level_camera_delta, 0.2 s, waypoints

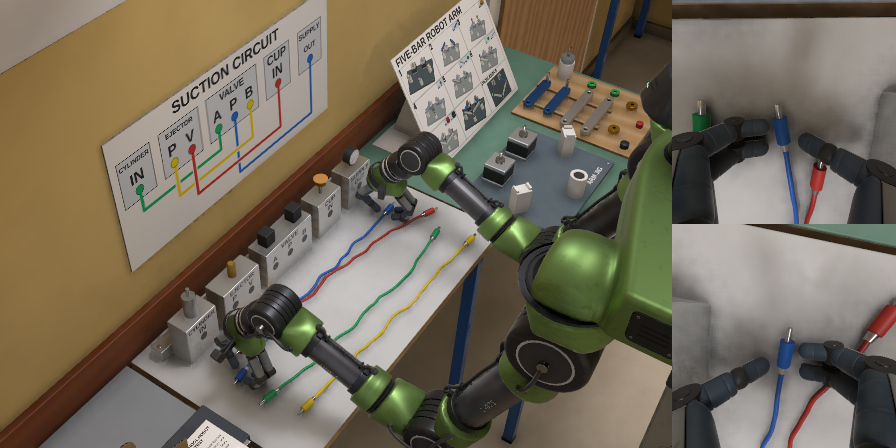R 115 1383 1456, 4 99 12, 94 1 -34, 28, tips 0 -23 129, 12 22 131, -12 22 130. L -181 1383 1007, -10 99 -8, -74 -2 67, 27, tips 0 22 129, 12 -22 130, -12 -22 130. Base. Camera 1384, 0 70 72, 100 0 0

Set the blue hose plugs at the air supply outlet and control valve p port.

R501505500501500499492t500504501i500495500m500496501 L501506499498500500492t500496501i500505500m500504501 B500500500
